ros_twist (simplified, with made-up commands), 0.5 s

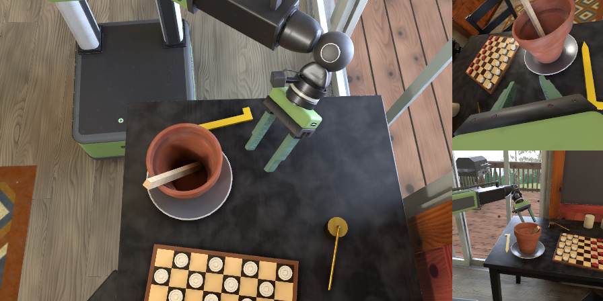R 614 395 110, 49 -52 -70, -85 -47 -25, 59. Camera 896 286 896, -36 4 -93, 10 100 1

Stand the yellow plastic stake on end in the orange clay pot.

twist: {linear: {x: -0.147, y: -0.009, z: -0.070}, angular: {x: 0.31, y: 0.36, z: -0.29}}
gripper: {position: 0.059}
